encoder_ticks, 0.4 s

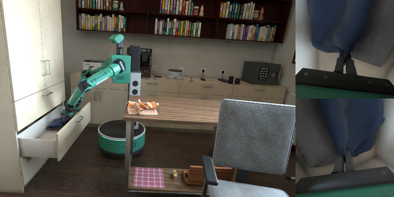R joints 66 8 -123 74 45 -56 20, 572 -31 95, 35 -9 -93, 90 -22 37, 6. L joints 64 28 -114 76 45 -38 -24, 623 171 98, 36 -9 -93, -90 21 -37, 7. Torso joints 485. Base. Camera 237 2192 909, -23 -94 -26, -97 22 6
2795,2139,653,2894,2559,1415,2277,6,2772,2370,746,2917,2559,1619,1774,7,485,0,0,2048

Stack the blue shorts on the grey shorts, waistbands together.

2783,2139,662,2875,2680,1450,2189,5,2779,2353,719,2891,2719,1593,1667,5,486,0,0,2048
